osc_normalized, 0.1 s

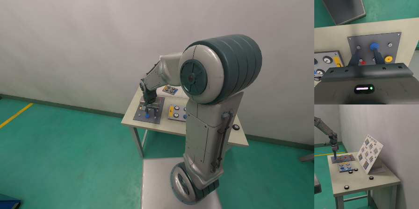R 411 169 51, 0 -1 -100, 23 97 -1, 41. Base. Camera 2 147 582, 67 -3 -74, -4 -100 0

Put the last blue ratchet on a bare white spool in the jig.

[0.001, 0.037, -0.032, 0.000, 0.000, 0.000, 0.25, 0.000, 0.000, 0.000]
